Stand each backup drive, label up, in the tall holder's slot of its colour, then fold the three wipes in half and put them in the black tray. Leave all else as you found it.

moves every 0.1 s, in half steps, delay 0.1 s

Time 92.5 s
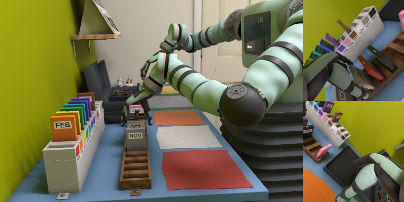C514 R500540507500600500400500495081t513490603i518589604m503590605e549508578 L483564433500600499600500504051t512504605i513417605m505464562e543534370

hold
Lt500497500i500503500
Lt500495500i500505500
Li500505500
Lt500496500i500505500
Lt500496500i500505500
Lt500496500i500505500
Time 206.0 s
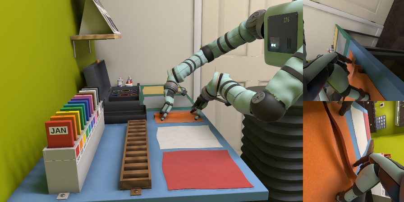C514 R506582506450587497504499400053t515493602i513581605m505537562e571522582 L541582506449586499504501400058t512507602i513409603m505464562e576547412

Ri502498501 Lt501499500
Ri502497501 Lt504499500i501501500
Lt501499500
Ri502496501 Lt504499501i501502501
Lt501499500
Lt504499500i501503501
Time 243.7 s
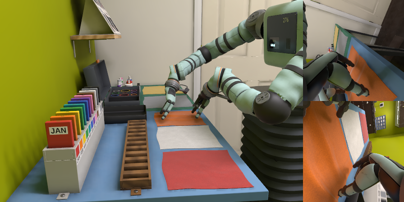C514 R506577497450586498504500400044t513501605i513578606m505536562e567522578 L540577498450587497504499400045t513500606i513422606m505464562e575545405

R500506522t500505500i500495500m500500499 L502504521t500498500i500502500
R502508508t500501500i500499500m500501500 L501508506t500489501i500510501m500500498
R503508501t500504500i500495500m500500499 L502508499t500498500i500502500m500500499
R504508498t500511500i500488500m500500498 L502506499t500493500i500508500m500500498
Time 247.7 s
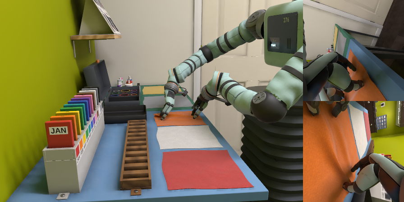C514 R506582503450586498504500400022t512514604i513561605m505536561e569522581 L540582504450586498504500400021t512485604i513439605m505464560e576547410

Rt501493500i500513500 Lt501508499i500487499
Ri501511500 Lt501506499m500499501
hold
Rt502497500 Lt501495501i500506501
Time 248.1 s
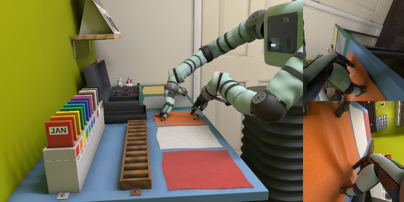C514 R506582503450586498504500400035t512507604i512573605m505536562e569522581 L540582504450586498504500400037t512494604i512425605m505463562e576547411

Rt501506500i501497500 Lt502484500i501515500m500500498
Rt501515500i501487500m500500498 Lt502476498i502523499m500500497
Rt502523498i502479498m500500497 Lt502477497i502521498
Rt502522497i502478498 Li502515497m500500497
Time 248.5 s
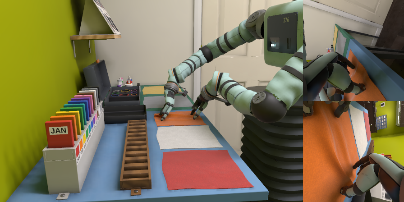C514 R506582503450586498504500400034t511508604i512573605m505536562e569522581 L540582504450586498504500400024t512485604i512434605m505463561e576547411

R502502499m500500497 Li501509498m500500497
Lt500499500i500505499m500500498
Rt500499501i501497500m500500499 Lt500505502i500498501m501500500
Rt500488503i500506501m500500502 Lt499513503i499491502m500501503
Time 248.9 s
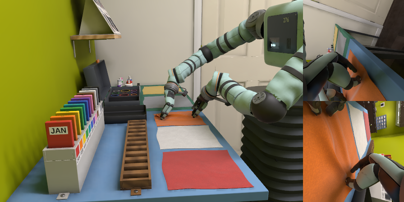C514 R506582503450586497504499400005t513529602i513557604m505536558e569522581 L540582504450586498504500400003t513470602i514447603m505463557e576547411

Rt500482503i500511501m500500502 Lt499518502i499485502
Rt500483502i500512501 Lt500518502i499484502m500501503
Rt501484500i500513500m500500502 Lt501515501i500485501m500500502
Rt501488500i500512500m500500503 Lt501511500i500488500m500499502
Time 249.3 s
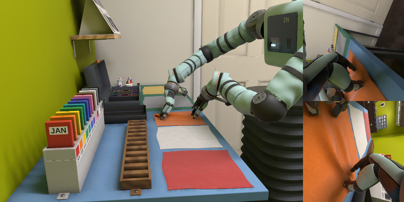C514 R506582503450586498504500400020t512517604i513561605m505536559e569522581 L540582504450586498504500400021t512485604i513438605m505464560e576547410

Rt501491499i500511500 Li501491500
Ri500509500 Lt502506499
Rt502496500i501507500 Lt502503500
Rt501500500i501501500 Lt501493500i500503500
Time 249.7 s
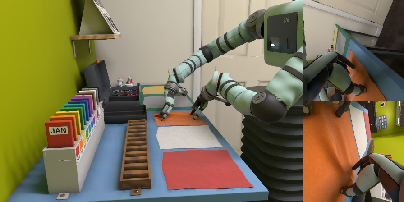C514 R506582503450586498504500400034t512506604i512569605m505536562e569522581 L540582504450586498504500400035t512494604i512429605m505464562e576547410

Rt501511500i501489500m500500499 Lt501484499i501512499m500500498
Rt502519499i502480498m500500497 Lt502476497i502521497m500500497
Rt502524498i503476497 Lt502477497i502521497
Rt502521497i503479496m500500497 Lt502486497i502514497m500500498
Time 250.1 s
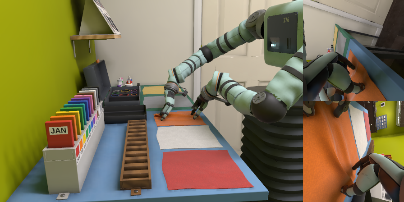C514 R506582503450586498504500400027t512511604i512566605m505536561e569522581 L540582504450586498504500400021t512484604i513437605m505463561e576547411

Rt501512498i501489498m500500497 Lt501498500i501502500m500500499
Rt501504500i500496500 Lt499510502i499491502m500500502
Rt501499501i499501502m500500497 Lt499517503i498485503
Rt501498501i499502502 Lt499517502i498484502m500500503
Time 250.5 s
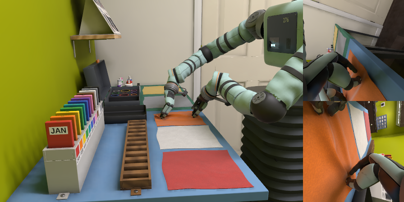C514 R506582503450586498504500400001t512528602i514548602m505536558e569522581 L540582504450586498504500400004t513473602i514448603m505464559e576547410

Lt500514501i499485501
Rm500501500 Lt501510501i500489501
Rm500501501 Li500491500
Rt500498501i499504502m500500502
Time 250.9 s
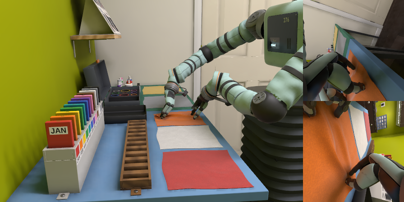C514 R506582503450586498504500400002t512527603i514547603m505536556e569522581 L540582504450586498504500400028t512489604i512433605m505464562e576547410

Rt500497501m500500503 Lt502502500i501496500
Lt502492499i501506500
Rt501499501m500500502 Lt502483498i501517499m500500498
Rm500500502 Lt502475496i502524497m500500497
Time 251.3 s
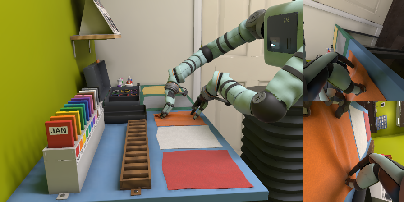C514 R506582503450586498504500400004t512526604i514547604m505537558e569522581 L541582504450586498504500400033t511491605i512428605m505464562e576547411

Lt502479496i502521497
R499500498t500498500i499506501m500500502 Lt502488498i502512498m500500497
R499496498i499506501 Lt500513503i499491502m500500502
R501494497t500492500i499512501m500500502 Lt499520503i499481502m500500502
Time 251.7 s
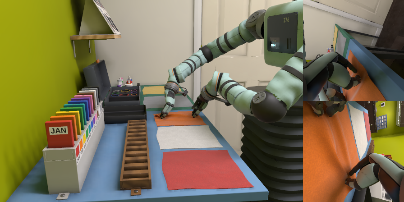C514 R506582503450586498504500400004t512526604i514548604m506537560e569522581 L540582504450586498504500400000t514468601i514449603m505464559e576547411

R503492496t500492501i499512501 Lt499519502i498478502m500500502
Ri500508500 Lt500515501i499481501m500500502
R502496499 Lt501511500i500486500
L502498499
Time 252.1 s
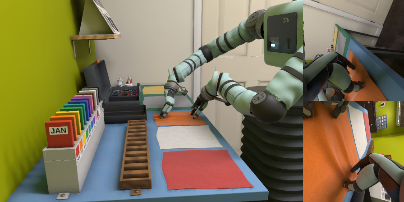C514 R506581503450587498504500400017t512518605i513560605m506537562e569522581 L540582504450586498504500400026t512486604i512431605m505464561e576547410

Li501497500
Lt502503500i501502500
Li500508500
Lt501500501i500509500
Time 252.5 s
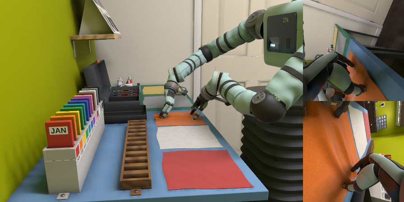C514 R506581503450587498504500400019t512517605i513561605m506537562e569522581 L540582504450586498504500400036t512493604i513425605m505464562e576547410

Lt501499501i500509500
R502496508t501495499i500506500 Lt501498501i500507500
R502498521503500501500t501489499i500512500 Lt501501500i500504500
R501498533t501484499i500516500 Lt501493499i501508499m500500499
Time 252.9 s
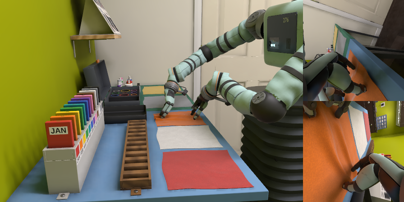C514 R506581505450586498504500400023t512515605i513564605m506537562e569521582 L540582504450586498504500400030t512492605i512434605m505464562e576547411

R500498536502500499500t500482500i500518500 Lt502484498i502514498m500500498
R501498538504500498500t500481499i500516499 Lt502478497i503519496m500500497
R501498538504500500500i500512499 Lt501483497i501514497m500500497
R500498536 L502498499t501491499i500506499m500500497
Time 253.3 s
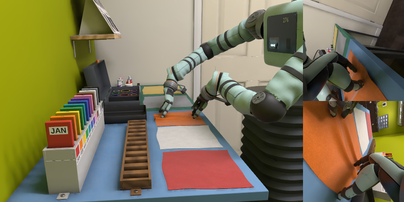C514 R506581513450587500504503400055t513493604i513585605m506537562e572518585 L540582504450586498505500400008t513478603i515450603m505464560e576547410

R500498536503500501500 Lt500499500i499499501m500500497
R501498538 Lt499511502i498485503m500500504
R501498538504500500500 Lt499519502i498481503
R500498536 Lt500518502i499484502
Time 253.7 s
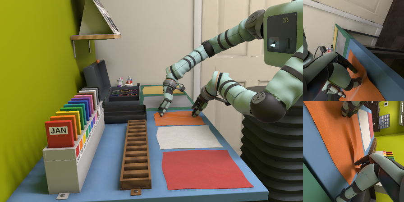C514 R505581522450586501504504400061t513489603i513588604m506537562e574516589 L540582504450587498504500400010t513477603i513445604m506464559e576547411

R499498538 Lt501514501i500491501
R500498536503500501500 Lt500503500i500495500
R499500534504500500500 Lt500499500i500496500
R500498522 Lt500497500i500496500
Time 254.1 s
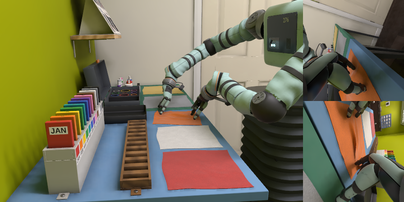C514 R505581530449586503505506400061t513489603i512589604m506537562e577514592 L540582504450586498504500400030t512491605i513434605m505464562e576547410

R502498508i501500500 Lt501497500
Lt501497500
Lt501497500
Lt501499500i501496500
Ri502500500 L502496499t501506500i501490500
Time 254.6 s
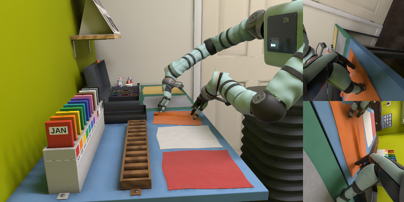C514 R505581532450586504505507400061t513489603i512589604m506537562e578513593 L540582504450586498505500400029t512490605i512432605m505464562e576547410

L502492499t502503500i501495500
L502486499t501507500i500494500
L502484499t500503500i499500500
L501478497t499507500i499496500
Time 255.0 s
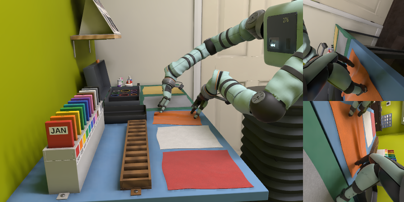C514 R505581532450586503505507400061t513489603i513589604m506537562e578513593 L540580504450587498504500400038t513494605i513424605m505464562e576546411

L498468496t499503500i499500500
L486470489t499506500i500495500
L472480478t500502500i500498500
L464490471t500506500i500494500
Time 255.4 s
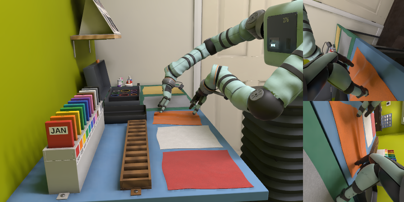C514 R505581532450586503505507400061t513489603i513589604m506537562e578513593 L538575503450586498504500400045t512500605i512421605m505464562e573545410

L458496469498500501500t500502500i500498500
L458498469496500500500t500506499i500495499
L457498467t500503500i500498500
L458496469498500501500t500506499i500495499
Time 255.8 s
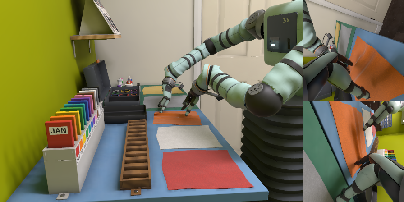C514 R505581532450586503505507400061t513489603i513588604m506537562e578513593 L529574496450586496504498400052t512505604i512416605m505464562e570540405

L458496469498500501500t500501500i501500500
L460498468497500499500t501503499i501497499
Ri502501499 L459498467497500499500t500502499
Ri502501499 L458498469496500500500
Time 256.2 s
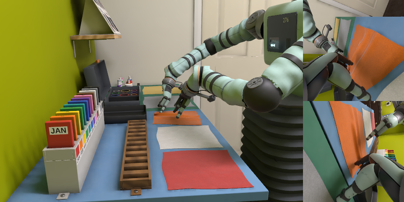C514 R505581532450586503505507400061t513489603i513588604m506537562e578513593 L519574489450587495504496400057t513509604i513415605m505464562e567536401

Ri502501499 L458498469
Ri502501499 L464498473498500501500t500501500
Ri502502499 L471498476
Ri502502499 L478496482498500501500
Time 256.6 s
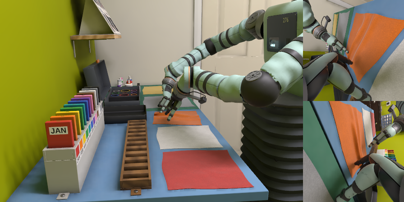C514 R505581532450586503505507400061t513489603i513588604m506537562e578513593 L510575483450586493504494400060t512511603i513413605m505464562e564532398

Ri502502498 L485496487
Ri502503498 L494500492
Ri502503498 L501502497
Ri502503498 L502508499
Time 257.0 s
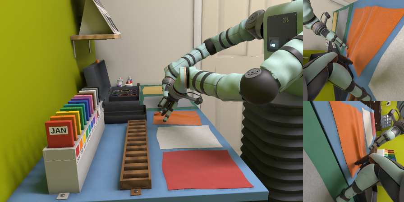C514 R505581532450586503504507400061t513489603i513589604m506537562e578513593 L507575481450586492504494400060t513511603i513413604m505464562e563530398

Ri502503498 L502512499
Ri502504498 L502516499
L504518498
Ri502504498 L504514498
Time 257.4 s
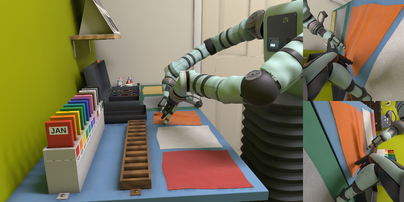C514 R505581532450586504504507400061t513489603i513590604m506537562e578513593 L507579481450586492504493400060t513511603i513413604m505464562e564531398

Ri501504498 L502508499
L502506499
Ri501504498 L502504499
Ri502504498
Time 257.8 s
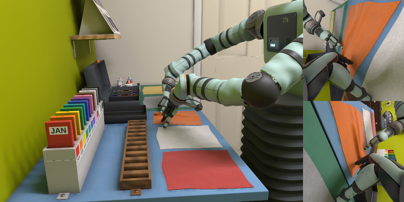C514 R505581532450586504504507400062t513489603i513590603m506537562e578513593 L507581481450586492504494400060t513511603i513413604m505464562e564532399

Ri502504497
Li500497499
Ri502504497
Ri502505497 Li500497499
Ri502505497 L503498496
Ri501504497 L502498495
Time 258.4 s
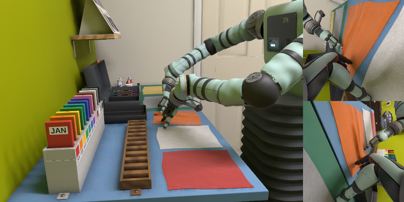C514 R505581532450586504504507400062t513489603i513590603m506537562e578513593 L507581481450586492504494400061t513511603i512411604m505464562e565533399

L503498492
L504498489i501499500
Ri501504498 L505498487i501500500
L505498487
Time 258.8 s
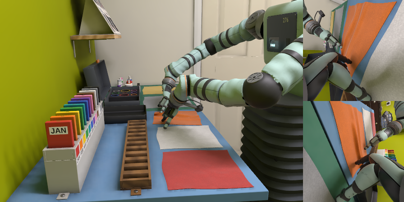C514 R505581532450586504505507400062t513489603i513591603m506537562e578513593 L507581480450586492504494400061t513511603i512409603m505464562e565533398

L504496489i501502501
L503496488
L503498488
L503498488
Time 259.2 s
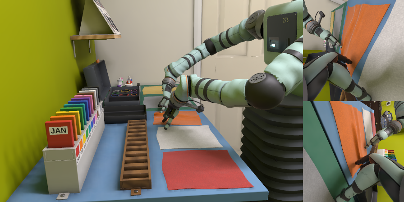C514 R505581532450586504505507400062t513489603i513591603m506537562e578513593 L508581478450586492504494400061t513511603i513410603m505464562e566533395

L505498487i501502501
L505498487
L504498489
Li501503501
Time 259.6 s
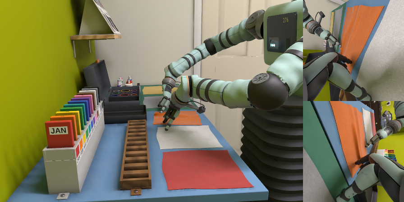C514 R505581532450586504505507400062t513489603i513591603m506537562e578513593 L508581475450586492504494400061t513511603i513410603m505464562e566532393

L503498496
hold
hold
L501496497
L501492497
